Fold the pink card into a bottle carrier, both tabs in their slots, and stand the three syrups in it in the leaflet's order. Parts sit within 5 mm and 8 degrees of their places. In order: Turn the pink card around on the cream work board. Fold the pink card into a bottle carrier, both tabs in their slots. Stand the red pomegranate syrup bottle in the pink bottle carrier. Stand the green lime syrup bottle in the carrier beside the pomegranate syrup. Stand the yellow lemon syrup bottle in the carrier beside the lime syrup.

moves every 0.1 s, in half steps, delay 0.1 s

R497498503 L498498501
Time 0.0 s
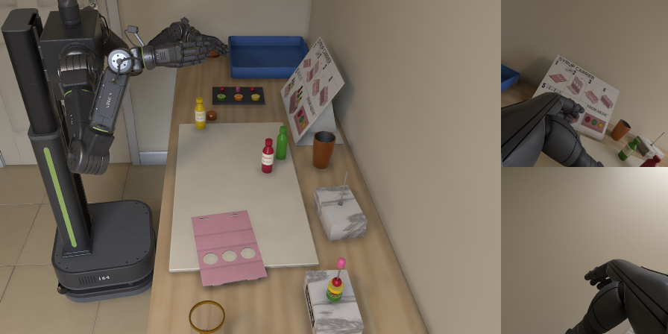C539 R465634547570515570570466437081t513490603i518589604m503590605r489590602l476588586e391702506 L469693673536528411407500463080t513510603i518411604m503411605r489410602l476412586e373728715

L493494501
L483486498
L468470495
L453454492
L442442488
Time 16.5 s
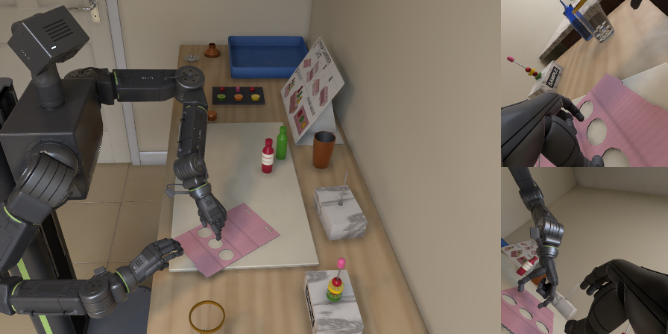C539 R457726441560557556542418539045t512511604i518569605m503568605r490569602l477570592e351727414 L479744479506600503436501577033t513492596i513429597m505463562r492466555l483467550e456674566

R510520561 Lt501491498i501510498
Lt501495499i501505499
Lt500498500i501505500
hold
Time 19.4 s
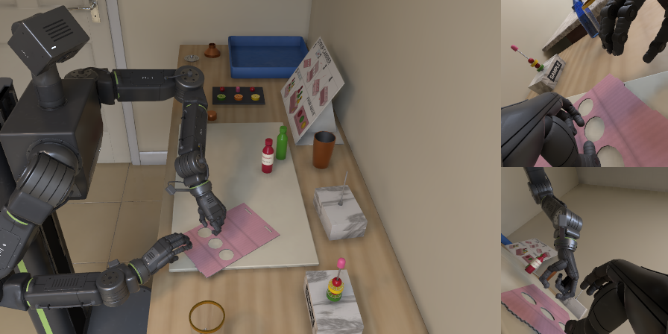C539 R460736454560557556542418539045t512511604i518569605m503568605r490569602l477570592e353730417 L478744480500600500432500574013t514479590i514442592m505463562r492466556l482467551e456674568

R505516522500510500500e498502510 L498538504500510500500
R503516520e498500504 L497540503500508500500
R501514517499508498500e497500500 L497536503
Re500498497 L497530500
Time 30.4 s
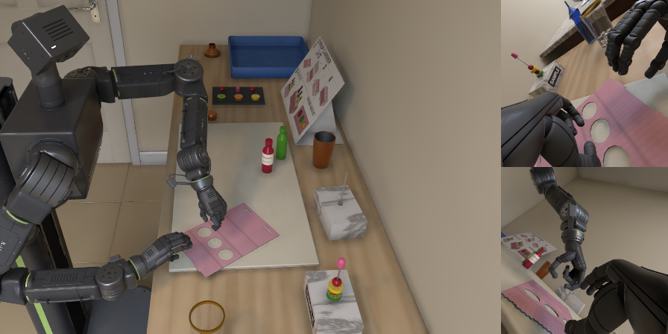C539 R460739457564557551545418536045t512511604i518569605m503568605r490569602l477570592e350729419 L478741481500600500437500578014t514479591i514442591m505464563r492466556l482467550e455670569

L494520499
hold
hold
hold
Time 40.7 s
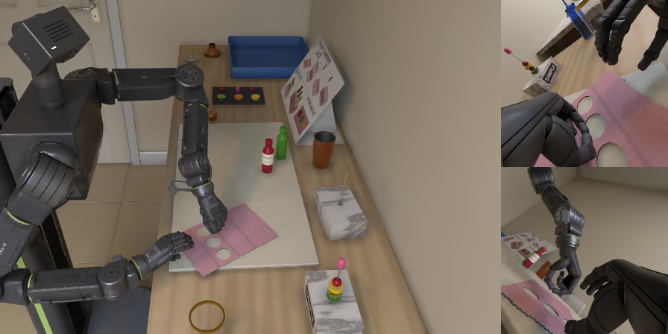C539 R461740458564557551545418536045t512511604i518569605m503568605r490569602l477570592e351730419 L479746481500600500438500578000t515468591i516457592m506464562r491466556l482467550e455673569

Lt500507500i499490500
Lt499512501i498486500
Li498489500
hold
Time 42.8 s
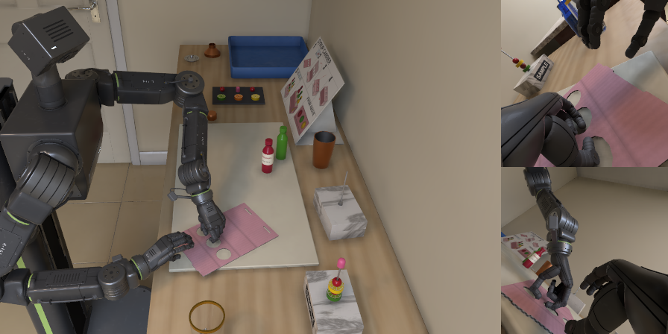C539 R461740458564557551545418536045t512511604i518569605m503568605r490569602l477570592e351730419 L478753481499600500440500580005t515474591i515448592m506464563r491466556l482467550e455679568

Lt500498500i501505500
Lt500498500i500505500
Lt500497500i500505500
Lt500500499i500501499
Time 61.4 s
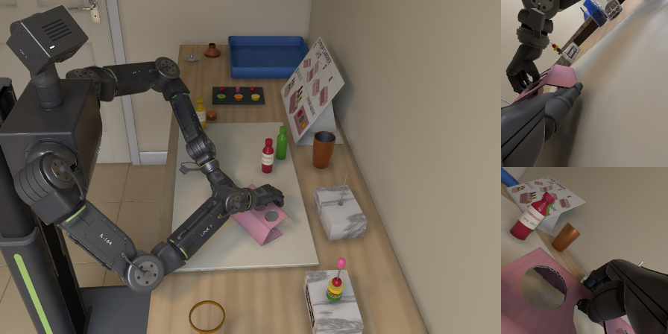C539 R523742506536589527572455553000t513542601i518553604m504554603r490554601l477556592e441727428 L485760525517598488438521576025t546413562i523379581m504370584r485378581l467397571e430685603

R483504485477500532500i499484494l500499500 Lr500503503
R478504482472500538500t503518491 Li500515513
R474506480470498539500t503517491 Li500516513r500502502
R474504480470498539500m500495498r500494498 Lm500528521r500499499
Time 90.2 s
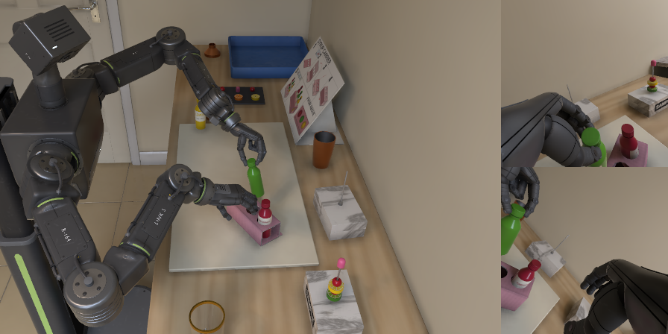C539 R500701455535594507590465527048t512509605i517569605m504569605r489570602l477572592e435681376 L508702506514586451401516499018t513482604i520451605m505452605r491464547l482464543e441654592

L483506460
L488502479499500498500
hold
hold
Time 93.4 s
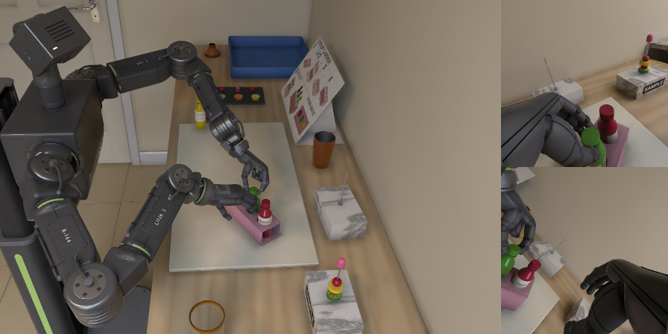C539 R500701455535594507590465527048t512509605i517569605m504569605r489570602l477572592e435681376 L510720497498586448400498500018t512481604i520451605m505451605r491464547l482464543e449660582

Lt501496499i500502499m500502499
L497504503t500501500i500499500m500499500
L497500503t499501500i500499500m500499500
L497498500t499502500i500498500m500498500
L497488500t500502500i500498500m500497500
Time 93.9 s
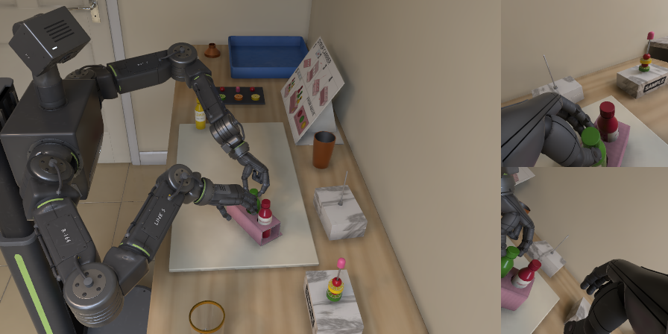C539 R500701455535594507590465527048t512509605i517569605m504569605r489570602l477572592e435681376 L510722497498586448400498499021t512483604i520449605m505450605r491464547l482464543e450662582

L497478503t500505500i500492500m500493500r500501501l500501501e499480498
L495462507t501508500i500486500m500485500r500500503l500502504
L493450511t501506500i500487500r500502505l500501503
L495458509t501502500r500501503l501501504
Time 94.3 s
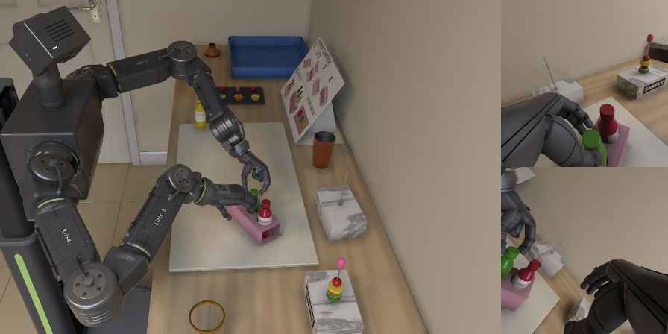C539 R500701455535594507590465527048t512509605i517569605m504569605r489570602l477572592e435681376 L510719497498586448400498499032t512487604i520442605m505443605r491465548l481465544e449659582

L495472507t500498500m500496500r500502503l500500502
Lr500501503
Ll500500501
Ll500500501
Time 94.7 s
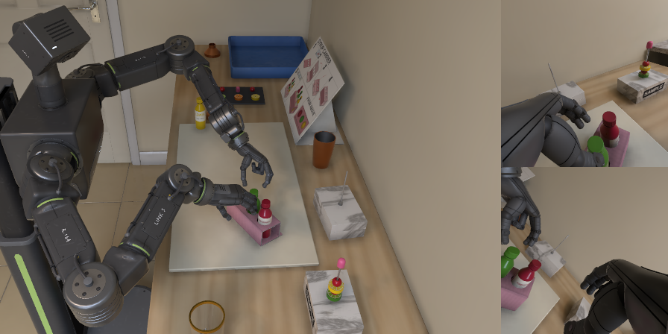C539 R500701455535594507590465527048t512509605i517569605m504569605r489570602l477572592e435681376 L510714498498586448400498499042t513489604i520434605m505434605r491466553l481466548e448656583

Lr500500502
L497496505500498500500t500502500i500497500m500497500
L487484526t500503500l501500501
L477472554503496500500
L463472588503494500500e447478568
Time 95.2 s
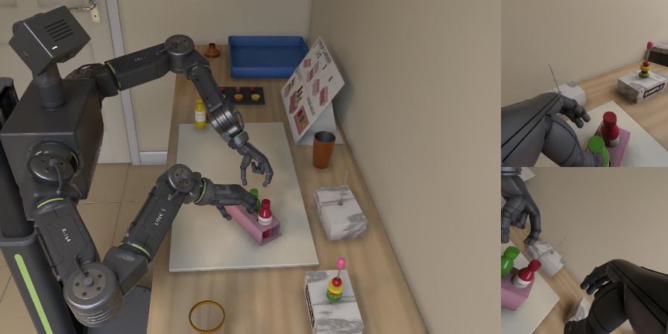C539 R500701455535594507590465527048t512509605i517569605m504569605r489570602l477572592e435681376 L510713499499586448400498499045t512489604i520432605m505431605r491467556l481466549e447656584

L452480616504492502500l500501501e428482586
L446490633504492502500e413492596
L442494642506492501500e401496595
L440498643506490501500
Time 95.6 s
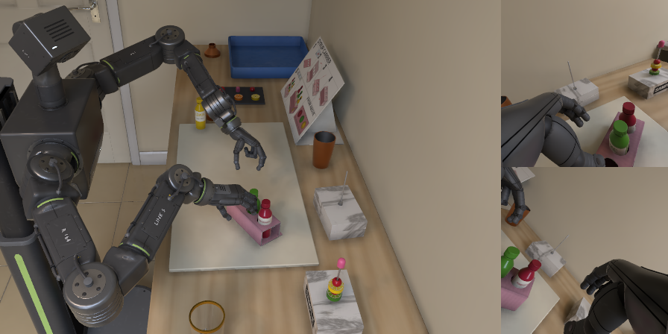C539 R500701455535594507590465527048t512509605i517569605m504569605r489570602l477572592e434681376 L504710515501587450400498495048t512491604i520431605m505430605r491467556l482467550e437653596

L440498643506490501500
L440498643504490502500
L440498643504490502500
L440498643506492501500
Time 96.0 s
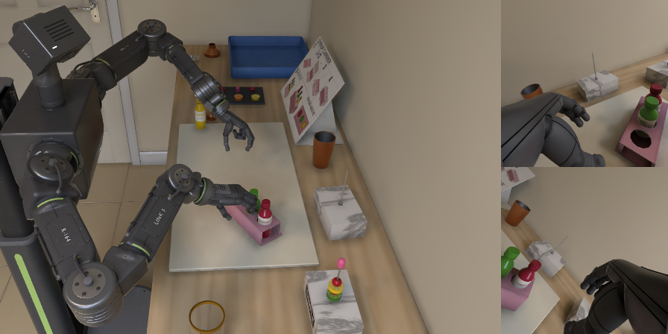C539 R500701455535594507590465527048t512509605i517569605m504569605r489570602l477572592e435681376 L495709538503588452401498489048t512491604i520431605m505430605r491467556l482467550e420655611

L439500644506492501500
L440498643506492501500
L440498643506490501500
L440498643506490501500
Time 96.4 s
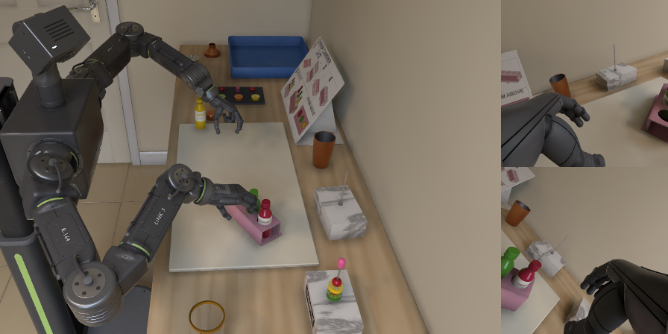C539 R500701455535594507590465527048t512509605i517569605m504569605r489570602l477572592e435681376 L486709561506589455401499484048t512491604i520431605m505430605r491467556l482467550e398661620

L439500644506490501500
L439500644506490501500
L440498646507490502500e406552491
L440498643507490502500e416552488
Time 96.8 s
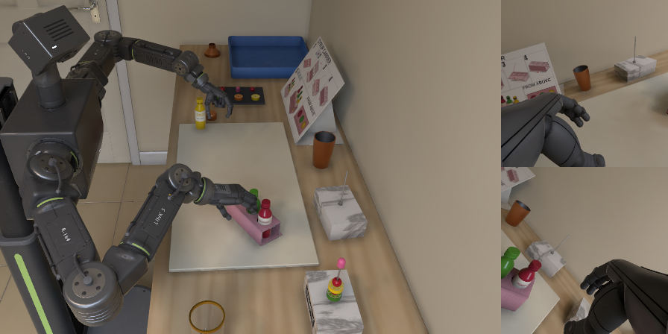C539 R500701455535594507590465527048t512509605i517569605m504569605r489570602l477572592e435681376 L477709583509590457402499479048t512491604i520431605m505430605r491467556l482467550e379670621

L440498643506492501500e432546485
L440500643504492502500e442538485
L440498643506492501500e452534485
L444498635506490501500e464526488
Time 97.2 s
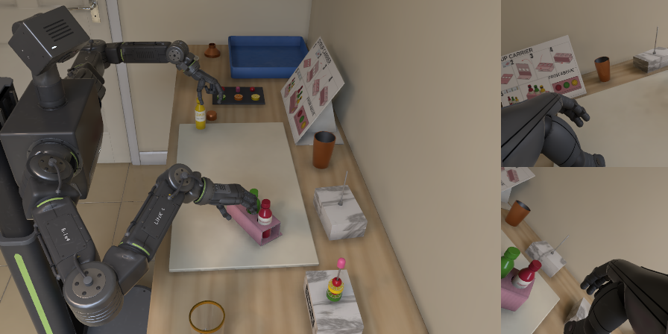C539 R500701455535594507590465527048t512509605i517569605m504569605r489570602l477572592e435681376 L469709606510591460403500474048t512491604i520431605m505430605r491467556l482467550e367677619

L448498624506490501500e477520490
L459498599
L468498572
L481498543
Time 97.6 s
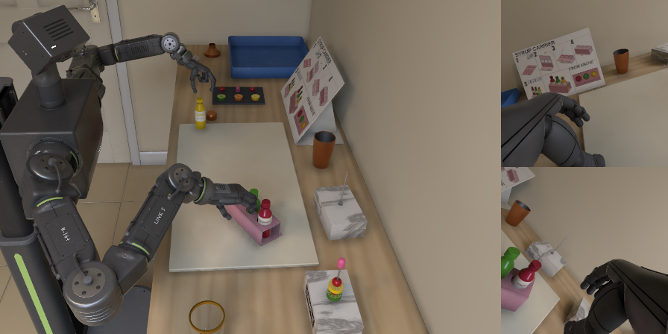C539 R500701455535594507590465527048t512509605i517569605m504569605r489570602l477572592e435681376 L461709626512592463405500469048t512491604i520431605m505430605r491467556l482467550e362681618

L489498522503498500500
hold
hold
hold
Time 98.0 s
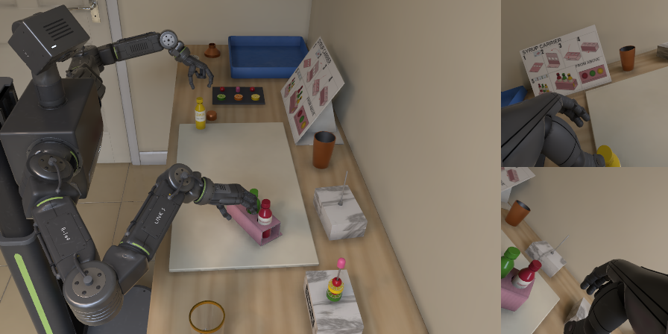C539 R500701455535594507590465527048t512509605i517569605m504569605r489570602l477572592e435681376 L459709632512592464405500468048t512491604i520431605m505430605r491467556l482467550e361681617

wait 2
L497498497
L499498496
hold
L499498496
hold
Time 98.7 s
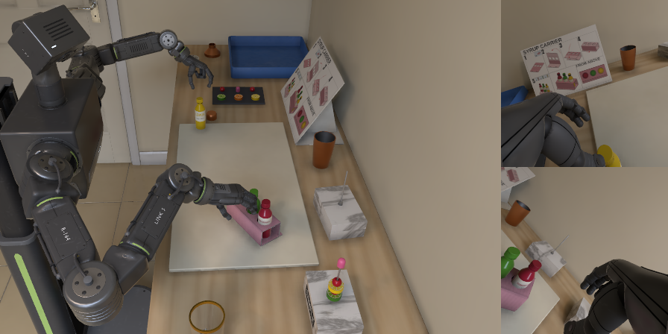C539 R500701455535594507590465527048t512509605i517569605m504569605r489570602l477572592e435681376 L459709632512593464405500468048t512491604i520431605m505430605r491467556l482467550e361681617

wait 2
L496508495t500495500i500505500m500505500
L495520491
L494538487t500495500i500505500m500505500
L495550484t500498500i500501500m500501500
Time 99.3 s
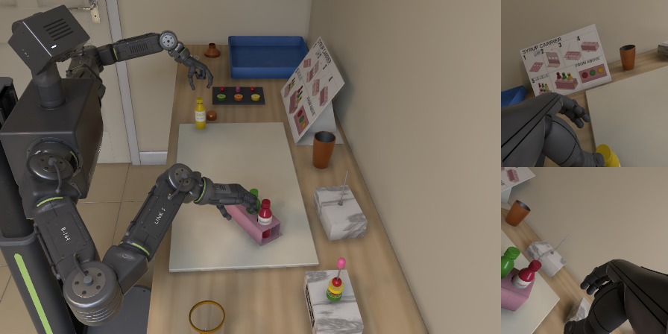C539 R500701455535594507590465527048t512509605i517569605m504569605r489570602l477572592e435681376 L459710631512593464405500468041t513488604i520434605m505434606r491467556l482467550e361681617

L494554487t501492499i499504500m500504499r500499499l501500499
L495550491t500496500i500504500m500504500r500499500l501500500
L496542495t500496500i500505500m500505500
L497532497t500497500i500505500m500504500e499508498
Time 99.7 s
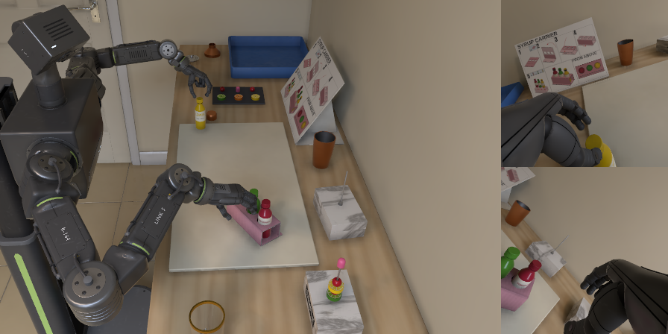C539 R500701455535594507590465527048t512509605i517569605m504569605r489570602l477572592e435681376 L458718629512593464405500468031t513482604i520438605m505438605r491466555l482467550e359682617

Li500505500m500505500
L499508498t500497500i500505500m500505500
Lt500497500i500505500m500505500
Lt500497500i500505500m500505500
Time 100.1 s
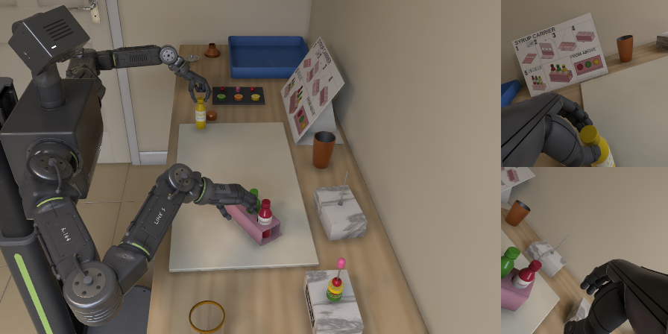C539 R500701455535594507590465527048t512509605i517569605m504569605r489570602l477572592e435681377 L458722629512593464405500468023t513480604i520444605m505443605r491466556l482467550e359683616

Lt500501500m500505500
Li500500499m500505500
Lt500494499i499503499m500502499r500500499
Lt501485497i499505499m500503498r500500498l500500498
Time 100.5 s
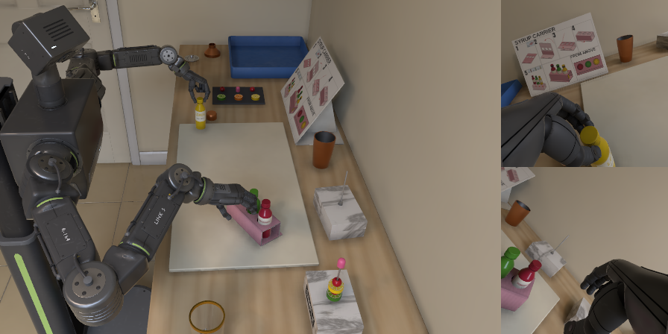C539 R500701455535594507590465527048t512509605i517569605m504569605r489570602l477572592e435681377 L458722629512593464405500468021t513481605i520447605m505448606r491466556l482467550e359683616

Lt501483496i499507498
Lt501486497m500504498r500500497
L499492498i499509498m500506498l501500498
L499482498t501487497r500500498
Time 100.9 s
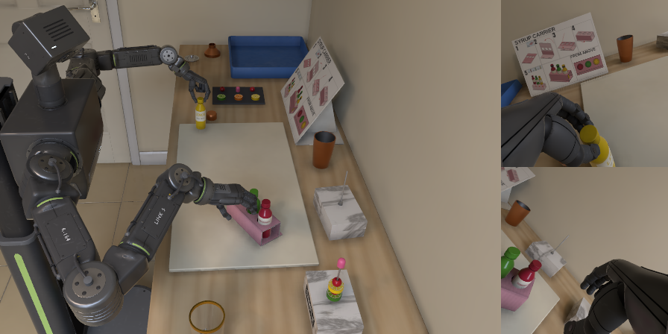C539 R500701455535594507590465527048t512509605i517569605m504569605r489570602l477572592e435681377 L458722629512593464405500468018t513478604i520447605m505447605r492466553l482467548e359683616

L499462496r500500498l501500498
L500442490t502485496i498508497m499506497r500500498l500500498
L503424485i498508497r500500498
L505414481t502483495i498509497m499507497r500500498l500500498
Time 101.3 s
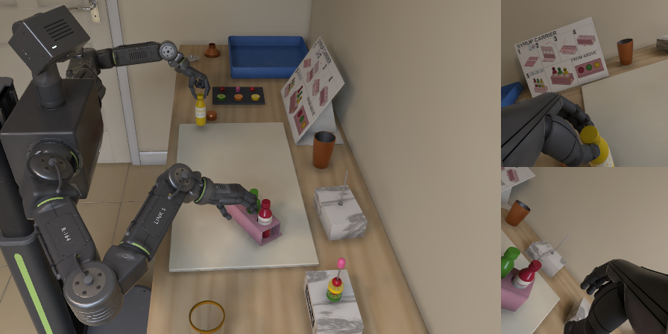C539 R500701455535594507590465527048t512509605i517569605m504569605r489570602l477572592e435681377 L458716628512593464405500468018t512479605i520448606m505448605r492466551l483467546e359683616

L505422481t503481494i499510496m500507497r500500498
L503436482r500499498l500499498e511496504
L501460489
Lr500499499
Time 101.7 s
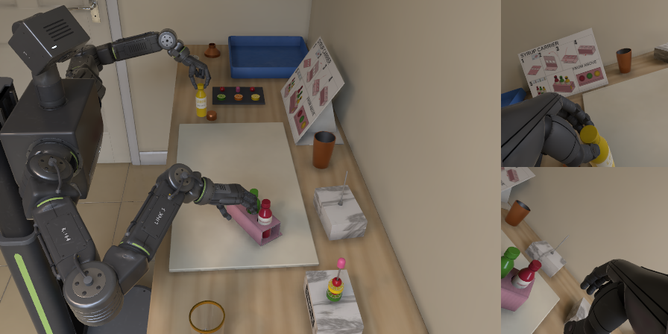C539 R500701455535594507590465527048t512509605i517569605m504569605r489570602l477572592e435681377 L459705626512593464405500468017t513478604i521448605m505448605r492466549l482466544e360681617

L497490497
hold
Li497511497r500499499l500499500
hold
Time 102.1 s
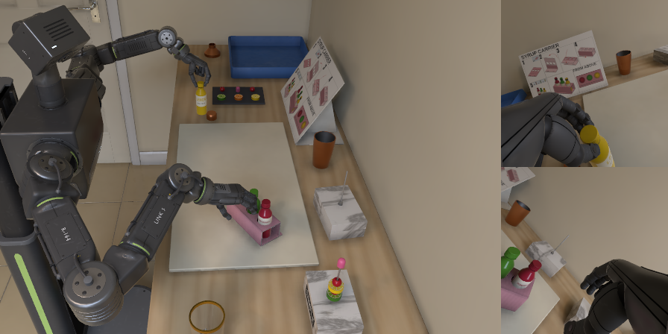C539 R500701455535594507590465527048t512509605i517569605m504569605r489570602l477572592e435681377 L459704625512593464405500468017t513478604i521448605m505448605r492465548l482466543e361681617

L499496496
L503496485
L508496468499502498500
L516496441500504497500
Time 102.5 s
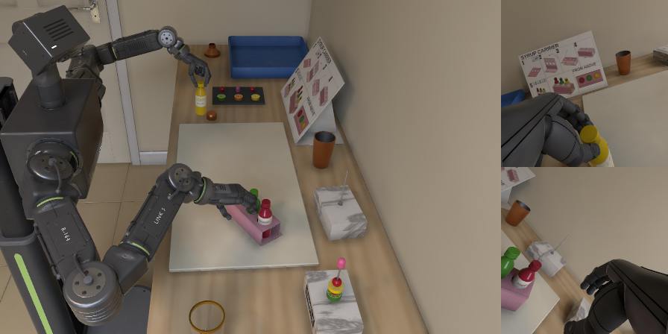C539 R500701455535594507590465527048t512509605i517569605m504569605r489570602l477572592e435681377 L460703624512593464405500468017t513478604i520447606m505448605r492464547l482465543e361681617

L524496414501506494500
L531496388502508493500
L535496372501508492500e519488508
L538496362499508493500e534484511
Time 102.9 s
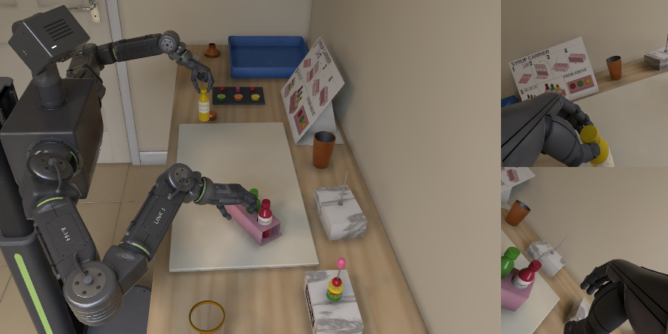C539 R500701455535594506590465527048t512509605i517569605m504569605r489570602l477572592e435681377 L464703611513593465404503471017t513478604i520447606m505448605r492464547l482465543e362680618

L540496358499508493500
L540494358501510492500
L540496358501510492500
L540494358500510490500
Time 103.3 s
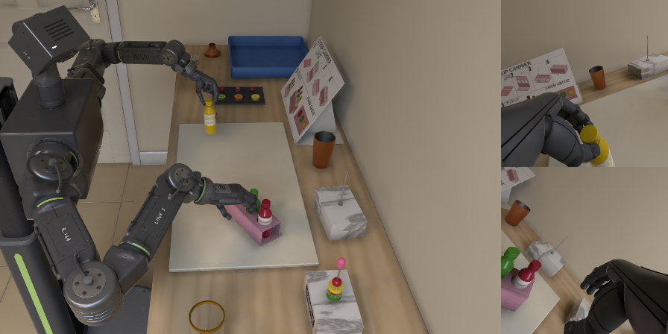C539 R500701455535594506590465527048t512509605i517569605m504569605r489570602l477572592e435681377 L470703590515592465403507475017t513478604i520447606m505448605r492464547l482465543e368676620

L540496358498510491500
L540496358498510491500
L540496358501510492500e623436494
L540496355501510492500e634430482
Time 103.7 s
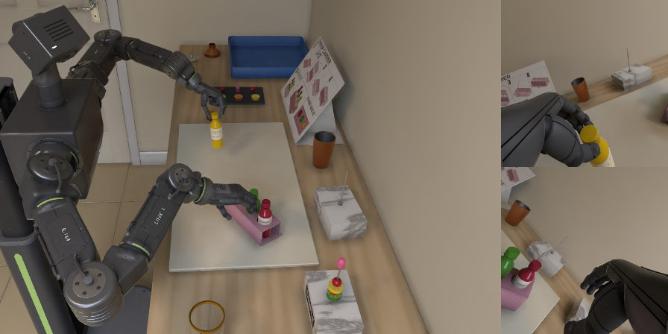C539 R500701455535594506590465527048t512509605i517569605m504569605r489570602l477572592e435681377 L477703568517592464403511480017t513478604i520447606m505448605r492464547l482465543e382668622

L540496355501510492500t501482495i499512496
L540496358501510492500
L540494358500508490500
L540494358500508490500
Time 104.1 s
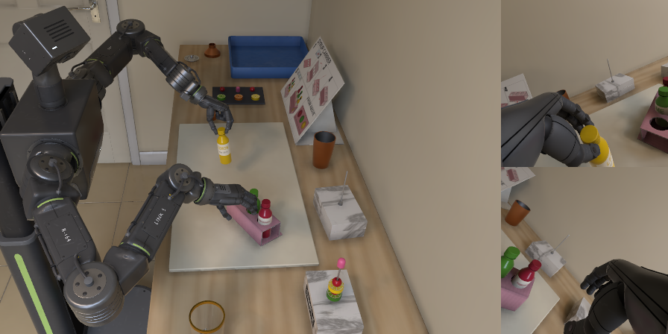C539 R500701455535594506590465527048t512509605i517569605m504569605r489570602l477572592e435681377 L484702545519591464402515486017t513478604i521448606m505448605r492464547l482465543e403658618

L540494358500508490500e639468421
L539496363500510490500e629472412
L537500370
L532502387499506493500
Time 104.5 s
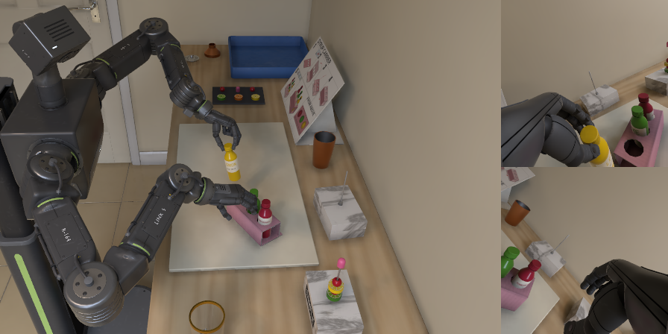C539 R500701455535594506590465527048t512509605i517569605m504569605r489570602l477572592e435681376 L491702523521591464402519490017t512478605i521448606m505448605r492464547l482465543e425652607

L526504407
L520504435499504496500
L513504459
L507502479t503481494i497512495m500506498
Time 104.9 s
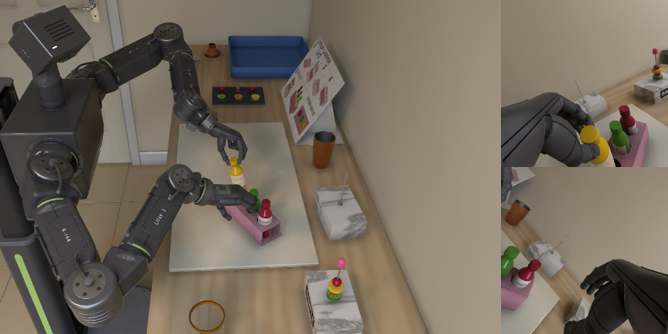C539 R500701455535594507590465527048t512509605i517569605m504569605r489570602l477572592e435681376 L495703509522590463402521493017t512478605i521448606m505448605r492464547l482465543e438651595

hold
hold
hold
hold
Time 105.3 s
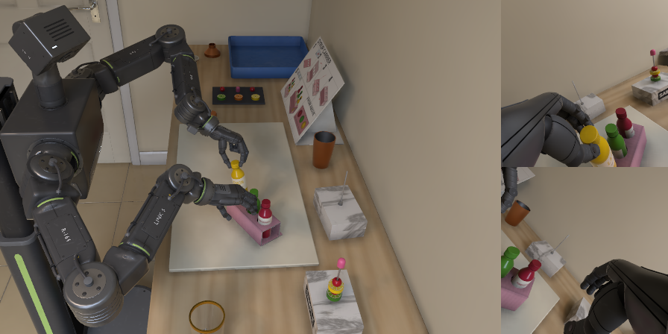C539 R500701455535594507590465527048t512509605i517569605m504569605r489570602l477572592e435681376 L496704507522590463403521493017t513478604i520448605m505448605r492464547l482465543e440652593

hold
hold
L497498503
L498498504
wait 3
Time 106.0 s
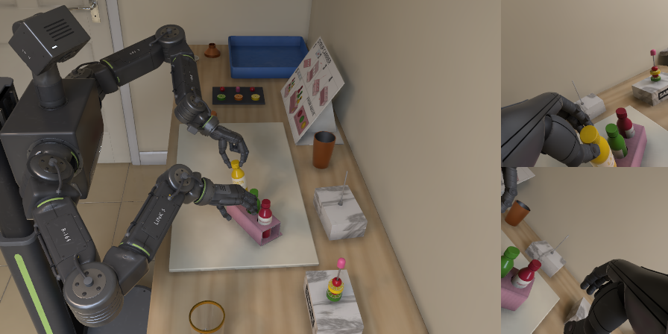C539 R500701455535594507590465527048t512509605i517569605m504569605r489570602l477572592e435681376 L496704507522590463403522493017t513478604i520448605m505448605r492464547l482465543e440652593

L497510503505498496500e505500493
L497518500505498493500e510508490
L497522500e510510490
L497518500
